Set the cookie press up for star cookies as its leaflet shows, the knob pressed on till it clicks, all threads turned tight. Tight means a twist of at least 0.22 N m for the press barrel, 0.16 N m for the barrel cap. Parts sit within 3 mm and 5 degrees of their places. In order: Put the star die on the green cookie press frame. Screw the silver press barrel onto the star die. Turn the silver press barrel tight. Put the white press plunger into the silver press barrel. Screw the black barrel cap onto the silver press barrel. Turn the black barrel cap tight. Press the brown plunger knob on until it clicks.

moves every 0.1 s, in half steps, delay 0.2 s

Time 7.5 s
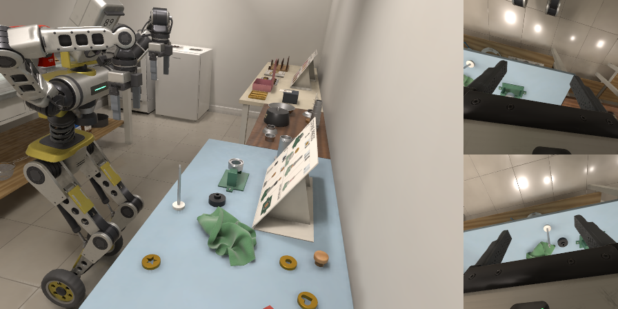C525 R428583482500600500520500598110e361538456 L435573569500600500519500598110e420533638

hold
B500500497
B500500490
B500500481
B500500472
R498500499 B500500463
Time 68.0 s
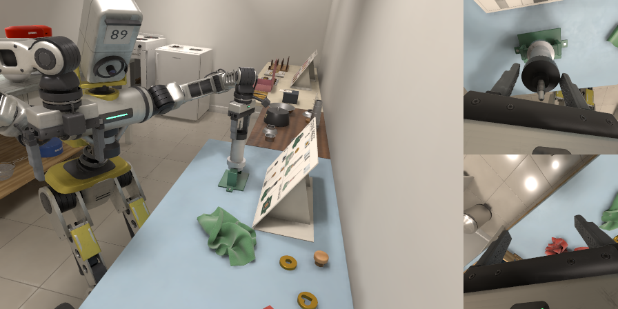C525 R427583392500600500562500578110e356538400 L517611525500600500461500408070e495578590

L500500500500404500500
L500500500500416500500e497492501
L500500500500432500484
L500500500500460500500
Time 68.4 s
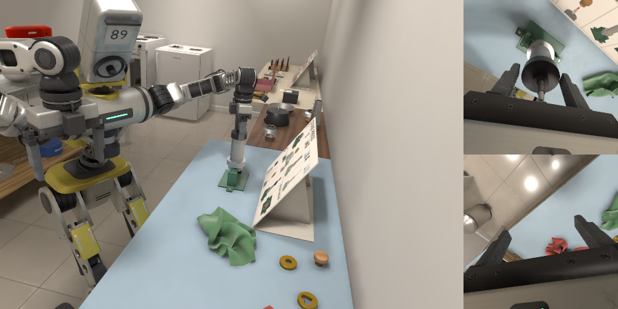C525 R427583392500600500562500578110e356538400 L517611525500600500533500405070e495577590

hold
L500500500500498500500
L500500500500506500500
L500500500500534500493
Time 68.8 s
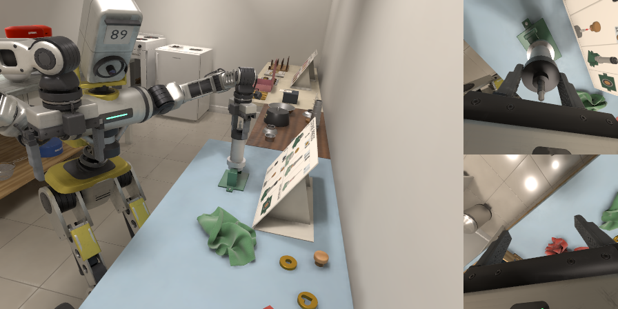C525 R427583392500600500562500578110e356538400 L517610525500600500555500417059e495577590

L500500500500566500500
L500500500500592500500
L500500500500608500504
L500500500500612500500
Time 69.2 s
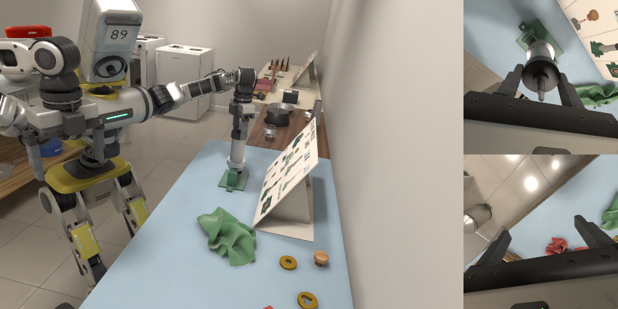C525 R427583392500600500562500578110e356538400 L517610525500600500523500403059e495578590

L500500500500610500500
L500500500500598500500
L500500500500584500500e497492501
L500500500500566500500
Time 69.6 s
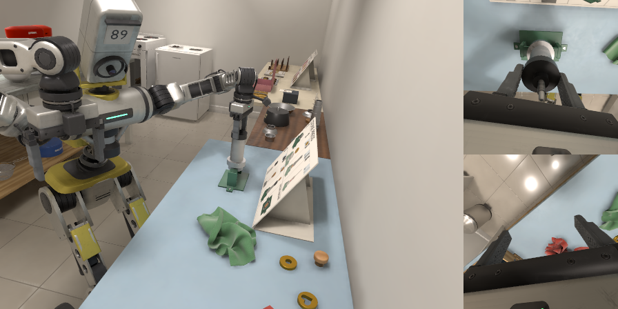C525 R427583392500600500562500578110e356538400 L517611525500600500443500418059e495578590

L500500500500550500500
L500500500500530500500
hold
hold
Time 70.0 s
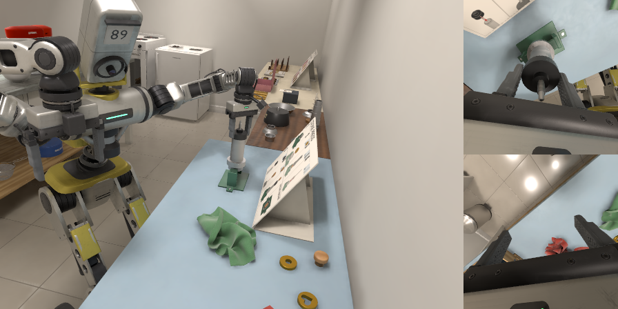C525 R427583392500600500562500578110e356538400 L517611525500600500414500449059e495577590

L499500502500502500513
hold
L500500500
hold
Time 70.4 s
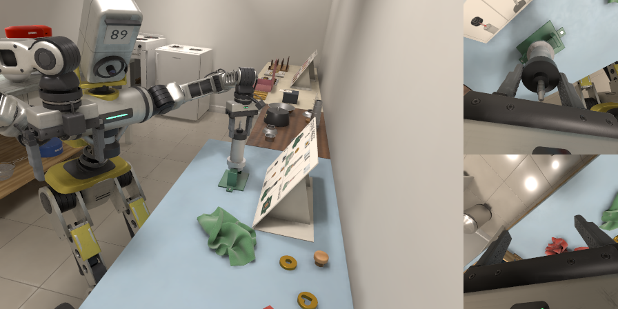C525 R427583392500600500562500578110e356538400 L517611525500600500413500451072e495578590

L500496500
L500476500
L504452497500498500500
L519442486500484500500
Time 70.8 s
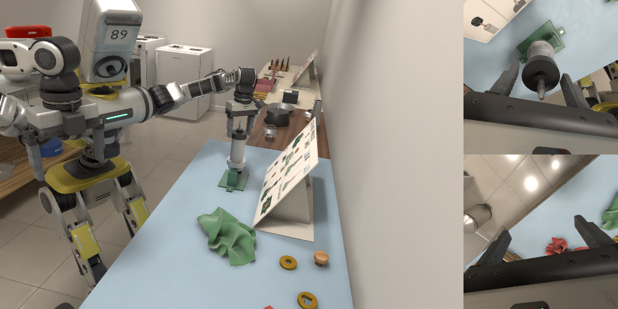C525 R427583392500600500562500578110e356538400 L517608525500600500413500452072e495577590

L537446470500468500500
L558462454500454500500
L570476445500446500500
L560484454501458498500
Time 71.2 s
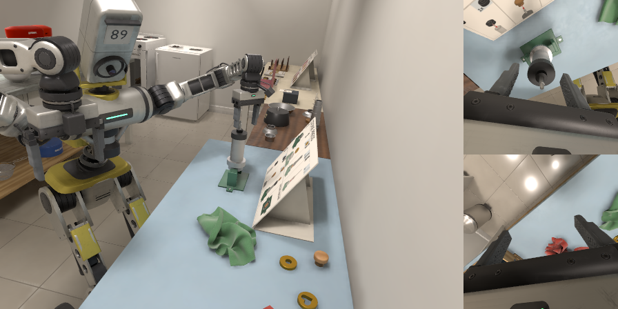C525 R427583392500600500562500578110e356538400 L525597519500600500425499433072e499568581

L542488466501474498500e512470458
L521492482
L507496495
L502500501498500499500
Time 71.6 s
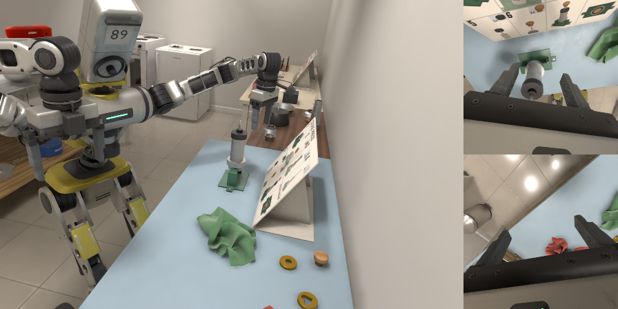C525 R427583392500600500562500578110e356538400 L534594511500600500442500418072e503561572

hold
hold
B500500503
B500500510
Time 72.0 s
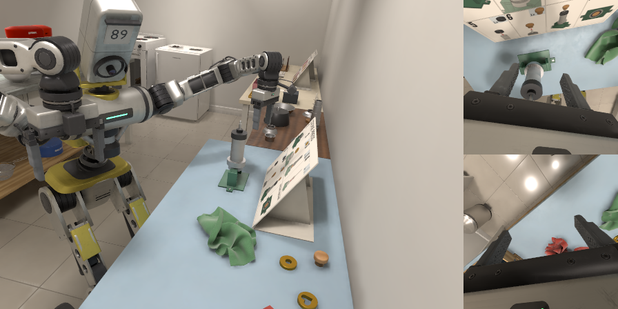C525 R427583392500600500562500578110e356538400 L535594511500600500442500418072e503561572

B500500517
B501500523
B501500529
R502500501 B501500536
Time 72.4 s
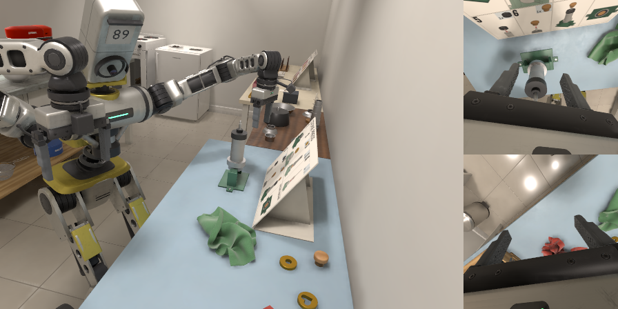C525 R432583394500600500558500581110e361538398 L534594517500600500446500416072e499561577

B500500542
L501500503 B500500548
B501500553
L499500502500498500500 B501500558
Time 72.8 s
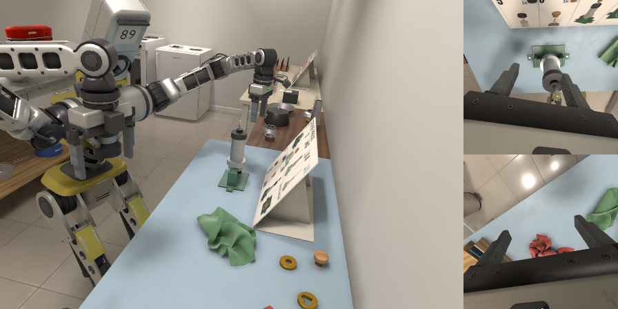C525 R447583399500600500547500588110e375538394 L532594535500600500457500410072e490561589

B501500563
B501500567
R502500501 B502500571
B502500574
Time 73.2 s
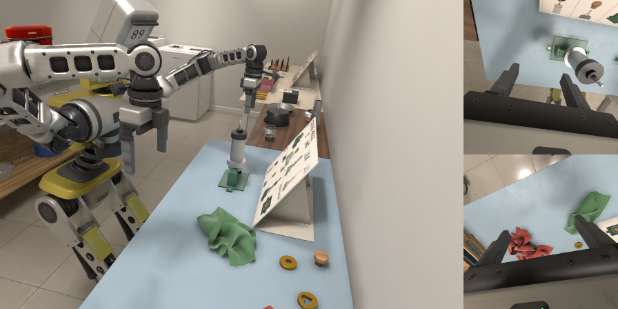C525 R466583411500600500530500596110e397538392 L523594560500600500476500403072e472562606

B501500577
B501500579
L499500502 B501500580
B501500581
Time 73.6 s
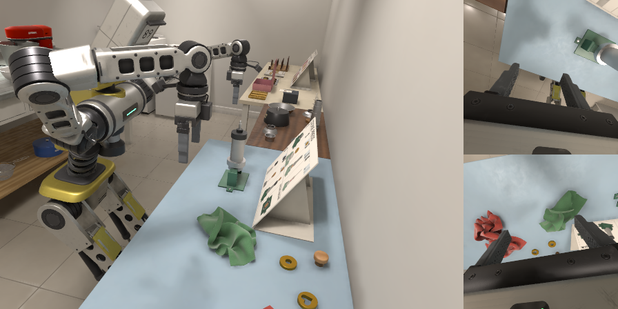C525 R487583430500600500506500600110e425538395 L507594588500600500500500400072e446562620

B502500582
B502500583
B501501582
B501501580
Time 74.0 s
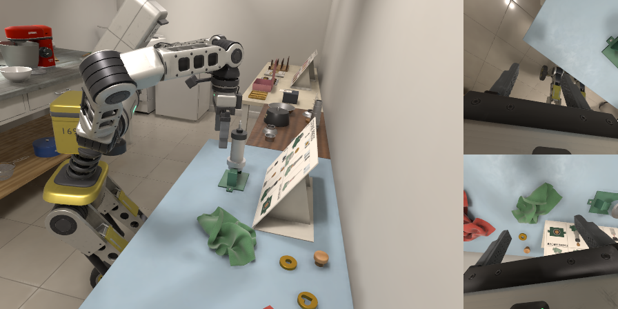C525 R504583455500600500481500598110e452538406 L483594614500600500525500403072e416562629

B501500579
B502500577
B502500574
B501500570
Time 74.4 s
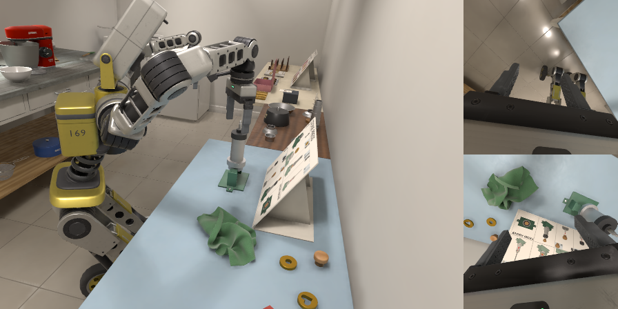C525 R513583482500600500457500590110e475538422 L454594631501600500548500412072e385562630

B501500566
B501500562
L503500499 B501500558
B501500553
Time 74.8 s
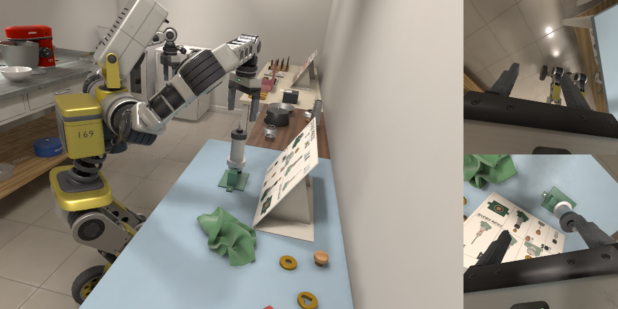C525 R516583507500600500439501580110e491538440 L427594640501600500565500424072e360562624

B501500548
R501500498 B500500542
B500500535
B501500529
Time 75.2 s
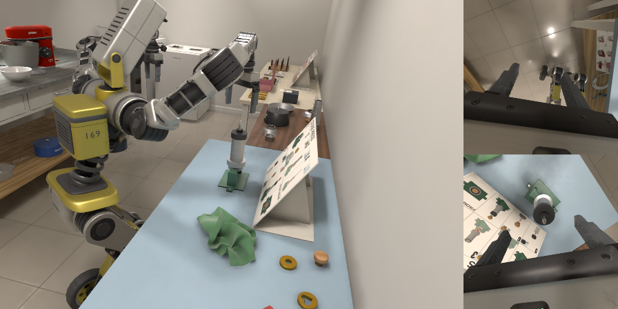C525 R514583525500600500428501570110e500538454 L407594643501600500576500435072e343562617

B501500523
L502500501 B500500516
R499500497 L503500499 B500500509
hold
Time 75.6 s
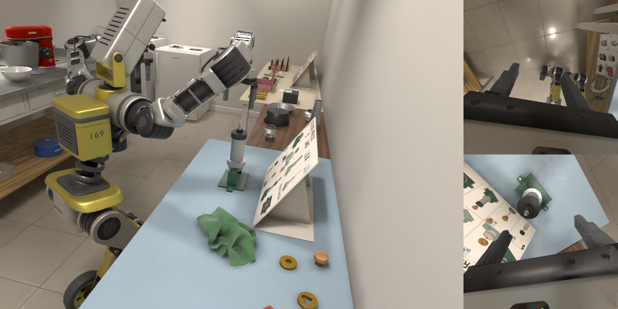C525 R513583533500600500423501564110e503538462 L397594643501600500581500441072e335561613

hold
hold
hold
hold
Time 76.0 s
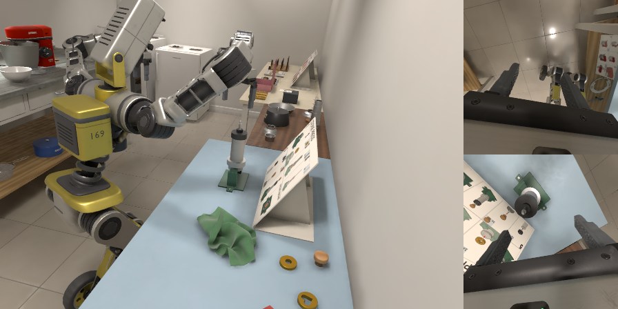C525 R512583533500600500423500564110e503538462 L396594643500600500581500441072e335561613

R512504479500504500460
R525508452500508500460
R536514424500512500460
R541518406500518500487
R542520395500524500500
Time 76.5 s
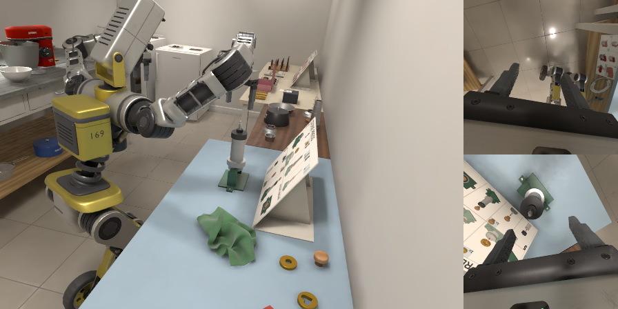C525 R516584526500600500426500567070e505543453 L396594643500600500581500441072e335561613

R540522392498526499500e498576421
R529520411498522499500e496566441
R518514435497518501500
R517512445497516501500
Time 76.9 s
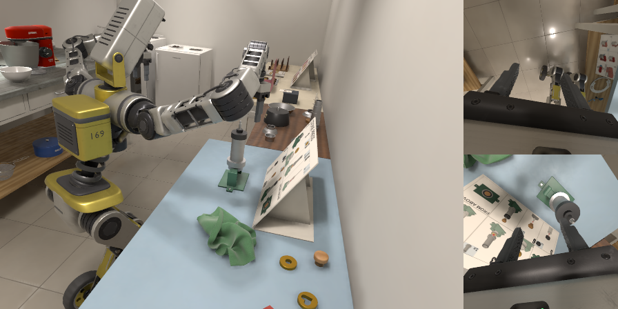C525 R525588503501600501439500579064e505560437 L396594643500600500581500441072e335561613

R516512447498516499500e494542474
R514512446498516499500e477518467
R512512445498518499500e468506464
R512514445498518499500e458494460
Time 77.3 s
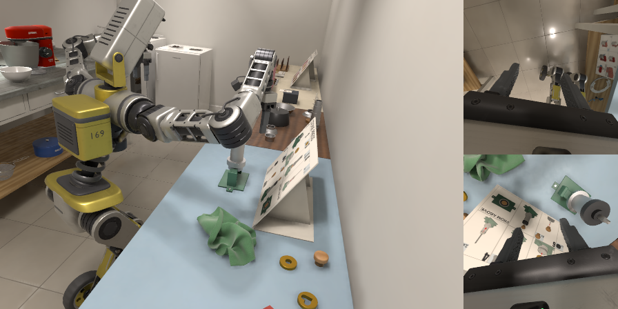C525 R529591491500600500449500586064e504569430 L396594643500600500581500441072e334561613

R512514445500518500500e446474461
R514518430499522502500e424448460
R519528405497532501500e408442460
R523534389498538499500e415466464
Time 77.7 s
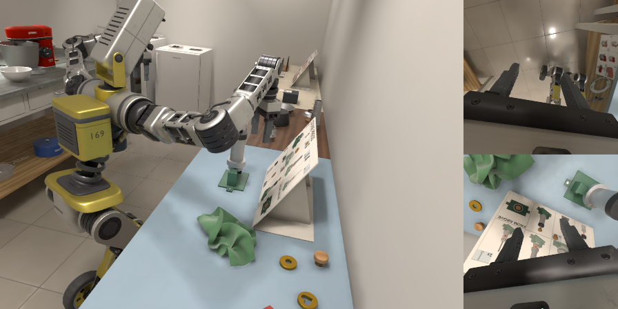C525 R531594479500600501462500592064e491564421 L396594643500600500581500441072e334561613

R525538386501540498500
R527542389500540500500
R530546393500540500500
R537552397498538499500
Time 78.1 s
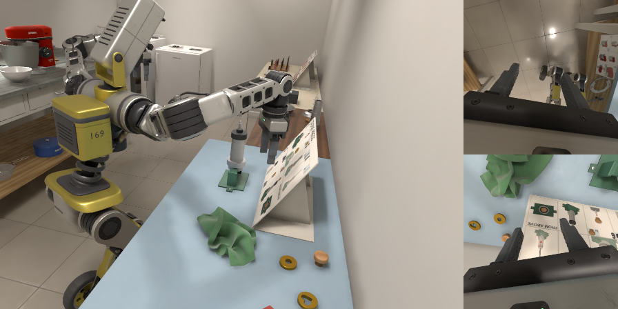C525 R537602454500600501490499599064e476560415 L396594643500600500581500441072e334561613

R547556403497536501500
R561562415497536501500
R572568428498534499500
R581570445498532499500
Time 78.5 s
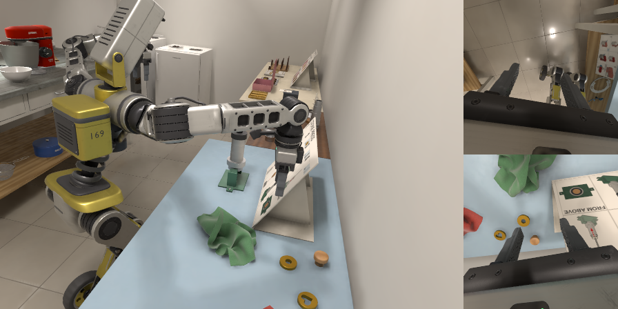C525 R546614432500600501519499598064e478563414 L396594643501600500581500441072e334561613

R589574460498530499500
R589578476498526499500
R584578489498522499500
R564572499500516500500
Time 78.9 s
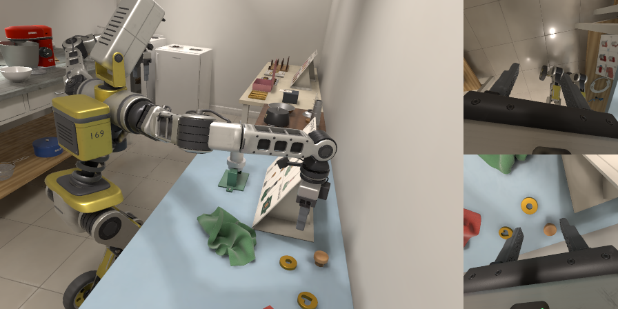C525 R564630420500600500542500591064e494572421 L396594643500600500581500441072e334561613

R539560504500510500500
R520540505498506499500
R507518504
hold
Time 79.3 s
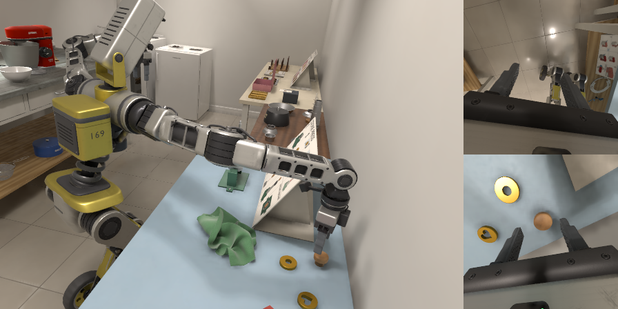C525 R575644419500600501552500585064e505581428 L396594643500600500581500441072e334561613

hold
hold
R504518497
R505538496
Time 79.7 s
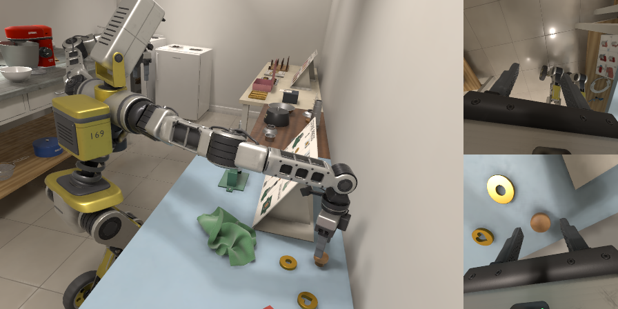C525 R576645419500600500552500585064e505581428 L396594643500600500581500441072e334561613

R504546497
R504542497
R502530501
R500518500
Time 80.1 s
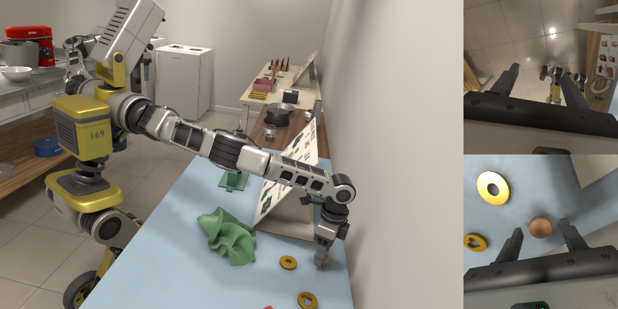C525 R577654418500600500552500585064e507584431 L396594643500600500581500441072e334561613

R500508500
hold
hold
R500500500500500500460
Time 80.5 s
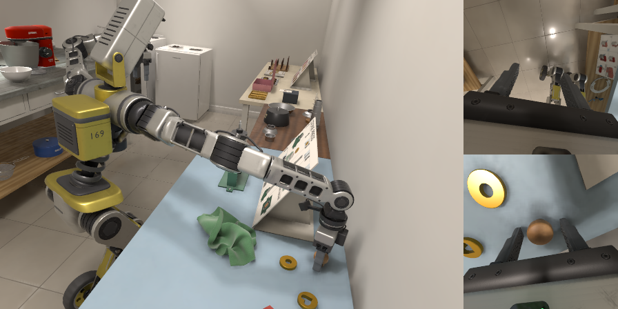C525 R577656418500600500552500585064e508585431 L396594643500600500581500441072e334561613

R500500500500500500460
R500500500500500500460
R500500500500500500490
R500500500500500500490
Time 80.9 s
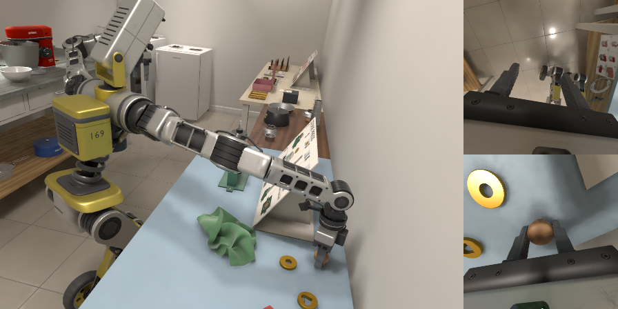C525 R577656418500600500552500585038e508585431 L396594643500600500581500441072e334561613

R500500500500500500490
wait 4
R497486494
R492472486
R471456477
R452444475
R433428488e429440447
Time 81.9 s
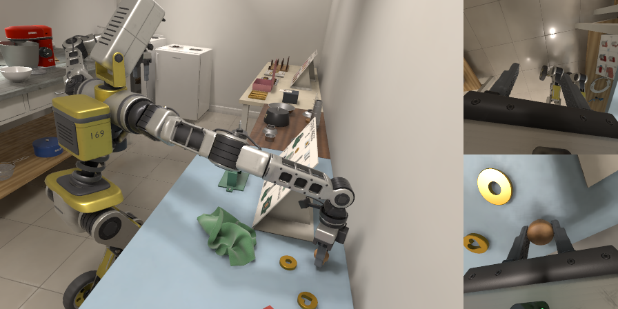C525 R574651416500600500552500585038e504581428 L396594643500600500581500441072e334561613

R424420508e417436451
R423418531
R427420549
R433424563
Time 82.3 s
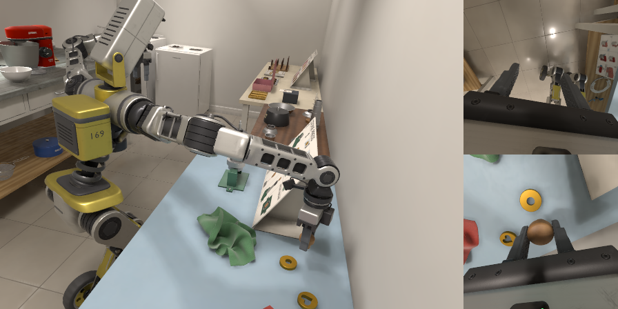C525 R558634417501600499552500585038e487566418 L396594643500600500581500441072e335561613

R438428573
R443432581
R446434584
R450438589
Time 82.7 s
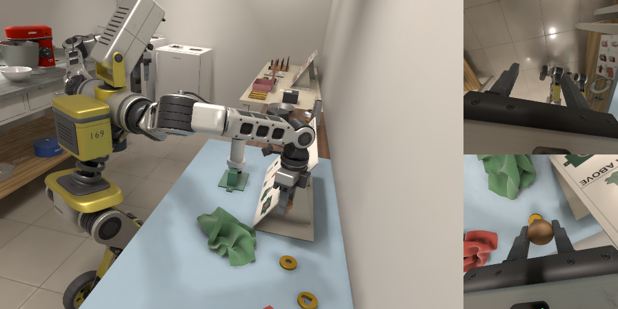C525 R544618432501600499552500585038e474555416 L396594643500600500581500441072e335561613

R455442594
R457444597e503500502
R460446601e516502504
R463450603
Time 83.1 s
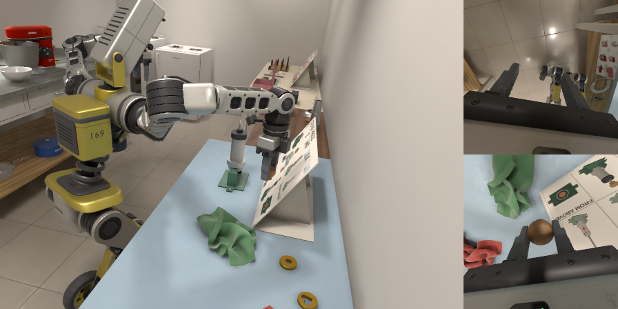C525 R533605453501600499552501585038e471551417 L396594643500600500581500441072e335561613

R464454606
R465458609
R468460610e537466544
R472466612e538458555
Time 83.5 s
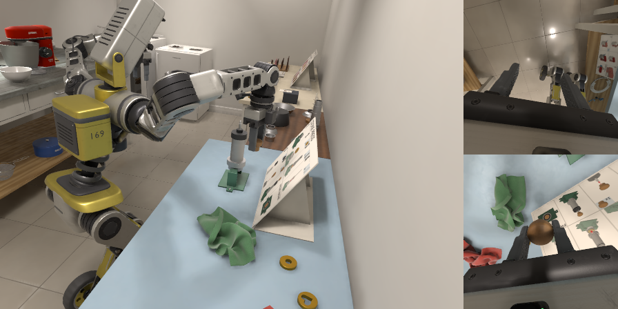C525 R525594475501600499552501585038e477546423 L396594643500600500581500441072e334561613

R474470616e540458564
R478474618e550470567
R480482617e556478572
R485496613e552482575
